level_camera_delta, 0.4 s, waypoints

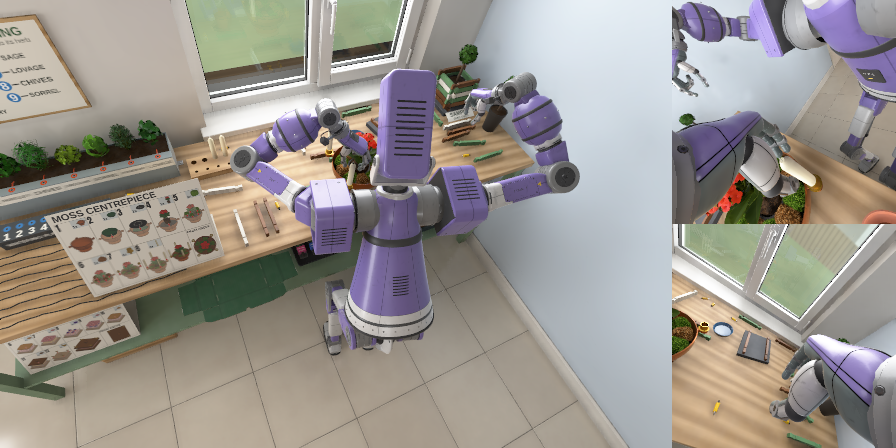R 550 791 979, 0 100 1, -30 -1 95, 22, tips 15 21 124, 15 73 125, 6 43 74, -10 40 66. L 141 906 821, 0 100 0, -100 0 10, 38, tips 15 -20 125, 24 -73 125, 7 -74 125, -10 -40 66. Base. Camera 1947, 8 84 53, 100 -9 0

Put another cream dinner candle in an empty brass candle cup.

R500500500499500500499t500500500i501500500m500500500r500500499 L500462500500500500499t500500500i500500500m500500500r500499500 B500500500
